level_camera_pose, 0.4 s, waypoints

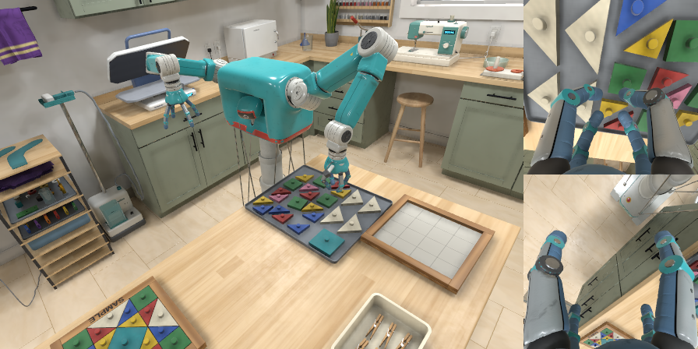R -365 469 1129, 0 100 0, 68 0 -73, 126, tips 0 -73 123, 72 0 123, 0 72 123, -72 0 123. L 204 678 892, 0 100 0, -98 0 -20, 31, tips 0 22 123, 23 0 123, 0 -22 123, -23 0 123. Base. Camera 766, -5 56 83, 100 10 0
R409617532500600500568500427126t500500500i500500500m500500500r500500500 L551669473500600500402500480031t500500500i500500500m500500500r500500500 B500500500

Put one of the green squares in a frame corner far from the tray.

L543672477499600500404499473032
